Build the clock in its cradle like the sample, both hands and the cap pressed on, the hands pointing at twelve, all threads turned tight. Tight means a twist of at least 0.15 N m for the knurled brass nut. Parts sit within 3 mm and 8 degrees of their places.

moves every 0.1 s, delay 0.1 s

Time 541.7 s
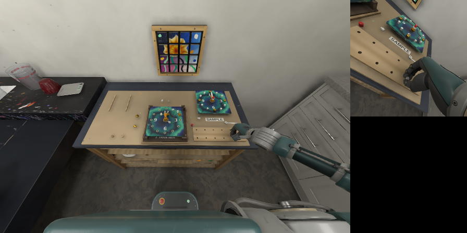C554 R582655327501600500501500600002t515539624i524555625m506557625r490543556l478541551e621571239 E500554

R499503499
R499502499
hold
hold
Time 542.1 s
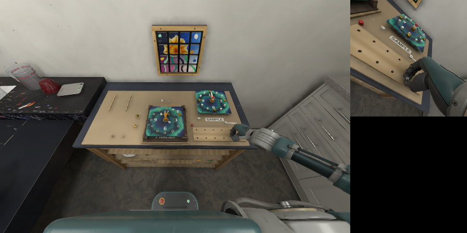C554 R582657327500600500501500600002t515538624i524555625m506557625r490543556l478541551e621572239 E500554

R499500500
hold
hold
hold
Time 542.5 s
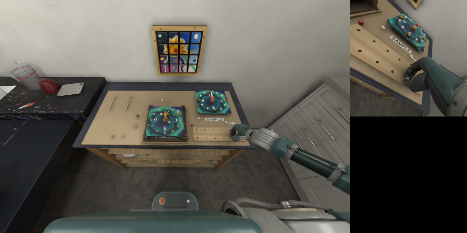C554 R582657327501600500501500600002t515538624i524555625m506557625r490543556l478541551e621572239 E500554

hold
hold
R499499500
hold
hold
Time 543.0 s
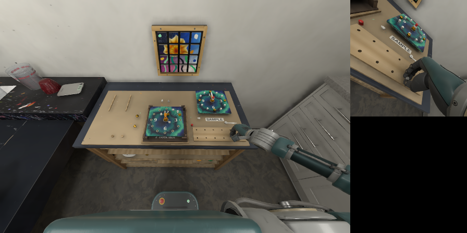C554 R582657327501600500501500600002t515538624i524555625m506557625r490543556l478541551e621572239 E500554

R499500500t500508497i499497499m500495498
Rt500501500i500501500m500499500
R499501500t500499500m500501500
Rt500499500i500502500m500502500
Rt500499500i500502500m500503500
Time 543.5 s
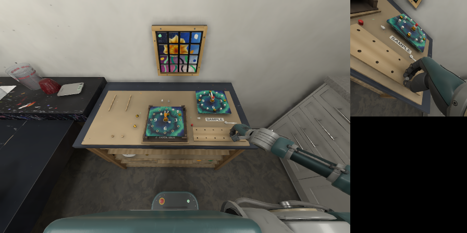C554 R582657328501600500501500600006t515536625i525556625m506558626r490543556l478541551e621573239 E500554

Rt500498500i500503500m500503500
Rt500491500i500509500m500508500r500499502l500500502
R499499499t500489499i499509500r500498506l500499503
R498496499t500488499l501498506
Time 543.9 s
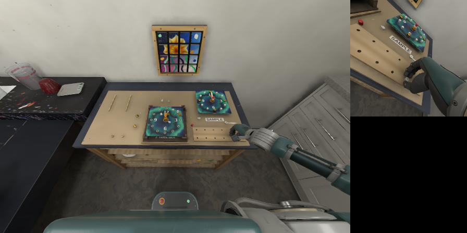C554 R582657328501600500501500600021t515529624i524564625m506566626r490541559l478541553e621573239 E500554

R498492499t500495500m500501500l500499504
R499489499t500500501r500500502l500500503
R499488499t500503500r500500502l500500502
R499490499t500502500r500500502
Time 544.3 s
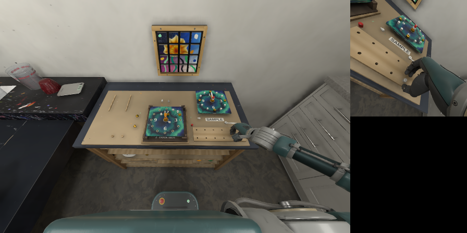C554 R582654327501600500501500600027t515525624i524567625m506567626r490541563l478540557e622569239 E500554

R499493499r500500502l501500501
Rr500500502l501500501
hold
R499499499l500499501
hold
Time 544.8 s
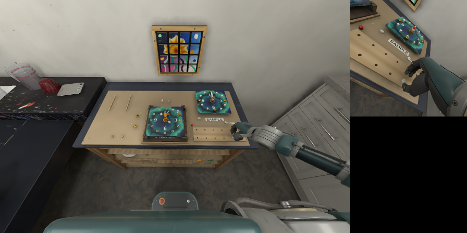C554 R582652327500600500501500600026t515526624i524567625m506567626r490540566l478539560e622567239 E500554

hold
Rt500496501i500506502m500496497
Rt500485503i498519503m499484486
Rt500472501i497530500m499479469
Rt500469498i494529497m501482461
Rt500477496i494519496m501492470
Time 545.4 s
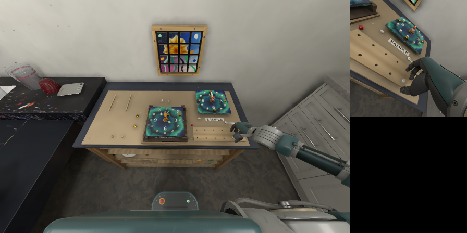C554 R582652327501600500501500600043t515510627i522587628m505550608r490540566l478539560e622567239 E500554

Ri495508497m501500483
Rt500496499m500501492
Rm500500496
R497499500t500503501i499498501
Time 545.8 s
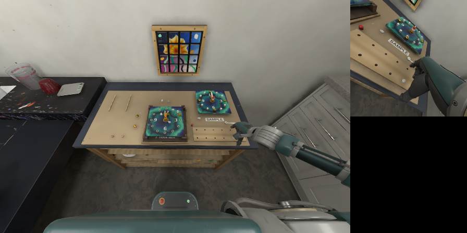C554 R582652327501600500501500600070t515488623i515602625m506544576r490540566l478539560e622567239 E500554

R490498502500502500500t500508501i500494500m500500499
R480497504500504500500t500511501i500489500
R472496505500506500500t500512500i500489495
R467495506500507500500t500510497i500489489
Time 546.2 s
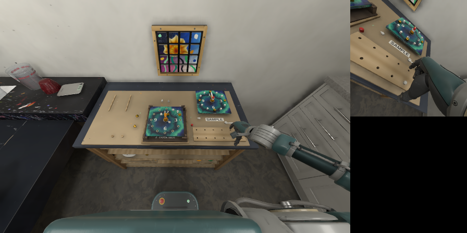C554 R578651328500600500503500600057t515496624i515594626m506543574r490540566l478539560e621573239 E500554

R462495507500507500500t500510490i501488483
R459495509500508500500t501512483i501490487
R457495509500509500500t501509486i501490494
R456494509500509500500t501511492i501491499
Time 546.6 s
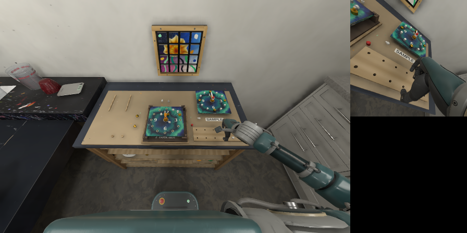C554 R563649332500600500514500599034t516511615i516577609m506544574r490540566l478539560e614593243 E500554

R456494509500509500500t501511497i501495500e467539528
R456494510500509500500t499501499i500498499
R456494510500509499500t500501499i501496498m500500498r500500499l501501499
R456495509500509499500i500499500m501500500r500500501l501500500
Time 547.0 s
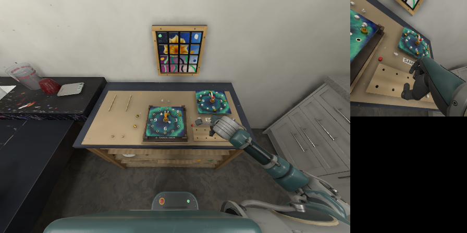C554 R543647336500600500528500596020t516521606i517569607m506544574r490540566l478539560e595614258 E500554

R456494509501509500500t501502500m500500501r500500501
R456494509501509500500t500502500m500500501
R456494509500508500500t500503499i500496499m500500499r500500499l500500499
R456494509500508500500t500502500i500500501m499500500r500500499l500501500e456510530
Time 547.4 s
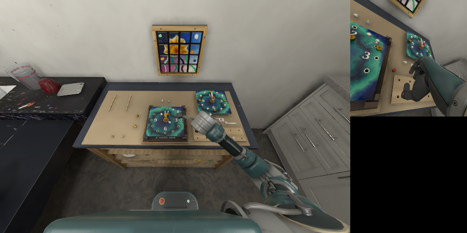C554 R526644340500600501540499592017t517524606i517568607m506544574r490540566l479539560e576623270 E500554

R456494510500509500500t500502500i500499500m499500500e456506528
R457494510500509500500t500501501i500502501m500500501r500500501l500500501e454503526
R457495509500509500500i500501500e454501522
R459496508500508500500
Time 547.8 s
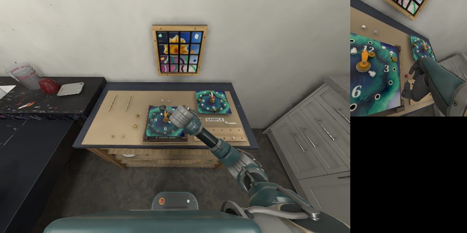C554 R508642344500600500551500586014t517526606i517567608m506543574r490540566l479539560e558625281 E500554

R463500507500507500500
R469506506500506500500
R477512505500505500500
R484515503500503500500
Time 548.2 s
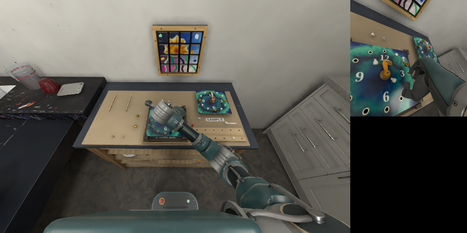C554 R495642347501600500559500581014t517526607i517568608m506543575r490540566l479539560e546624284 E500554

R489513502501502501500
R492510500
R496505500500501500500
R498502499
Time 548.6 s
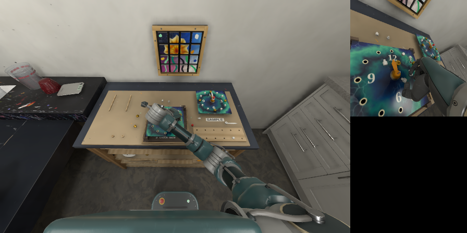C554 R490648348500600501561500579014t517526607i517568608m506543575r490540566l479539560e541625284 E500554

hold
hold
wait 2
R500500499500499500500t500501500
R499500498500495500500t500503499i500497499m500500499r500500499l500500499
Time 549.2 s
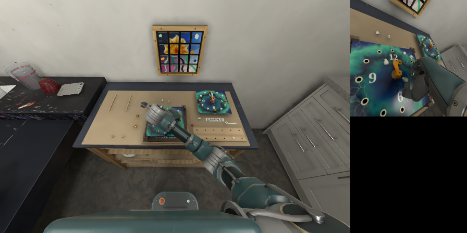C554 R490648348500600500562500579014t517526607i517568608m506543575r490540566l479539560e541625284 E500554

R498500497500492500500t500502500i500498500m500500499
R499502498501494500500t500502499i500497499
R499504499t501500500i500500501m500500501
R499506499i500501500m500500501r500500501
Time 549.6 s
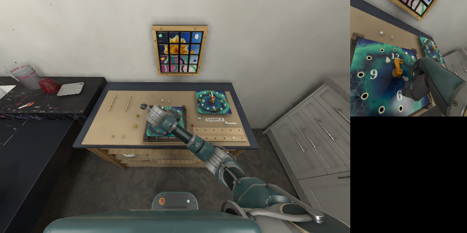C554 R490649348500600500555500583011t517529606i517565607m506543574r490540566l478539559e543626283 E500554

R499506499i500501500
R499505499
R499504499
R499503499e502499502
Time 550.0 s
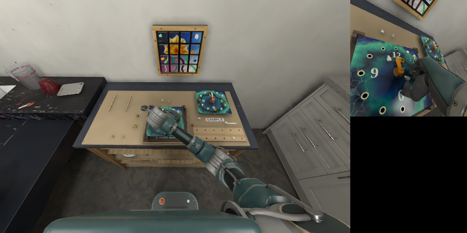C554 R490651348500600501555499583012t518528606i517566608m506543574r490540566l478539559e543626282 E500554

R499502499
R500502500
hold
R499502499
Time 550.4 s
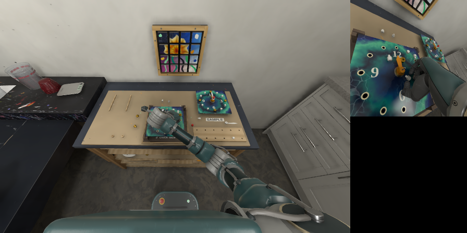C554 R490652348500600501555499583012t518528606i517566608m506543574r490540566l478539559e544626282 E500554

hold
R499502499
R499502499
R499500499
